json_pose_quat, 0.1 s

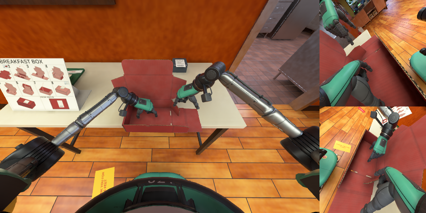R 444 -131 922, -1 -22 -98, 31 93 -21, 72, tips 15 -12 123, 15 105 124, 6 44 75, -10 40 66, -21 40 60. L 451 69 815, 0 -3 -100, -7 100 -3, 64, tips 15 11 123, 15 -94 125, 6 -44 74, -10 -41 66, -21 -39 60. Base. Head 0 48. Camera 107 0 1348, 62 0 -79, 0 -100 0
{"right": {"position": [0.444, -0.131, 0.922], "rotation": [0.015, 0.155, 0.982, -0.110], "gripper": 0.072, "thumb": [0.015, -0.012, 0.123], "index": [0.015, 0.105, 0.124], "middle": [0.006, 0.044, 0.075], "ring": [-0.010, 0.040, 0.066], "little": [-0.021, 0.040, 0.060]}, "left": {"position": [0.451, 0.069, 0.815], "rotation": [0.001, -0.037, 0.999, -0.015], "gripper": 0.064, "thumb": [0.015, 0.011, 0.123], "index": [0.015, -0.094, 0.125], "middle": [0.006, -0.044, 0.074], "ring": [-0.010, -0.041, 0.066], "little": [-0.021, -0.039, 0.060]}, "base": [0.000, 0.000, 0.000], "head": [0.001, 0.836]}

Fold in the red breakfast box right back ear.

{"right": {"position": [0.445, -0.131, 0.922], "rotation": [0.014, 0.155, 0.982, -0.111], "little": [-0.022, 0.040, 0.060]}, "left": {"position": [0.452, 0.068, 0.812], "rotation": [0.001, -0.037, 0.999, -0.017], "gripper": 0.045, "thumb": [0.015, -0.008, 0.124], "index": [0.015, -0.092, 0.126], "middle": [0.006, -0.043, 0.074], "ring": [-0.010, -0.040, 0.066], "little": [-0.021, -0.039, 0.059]}}
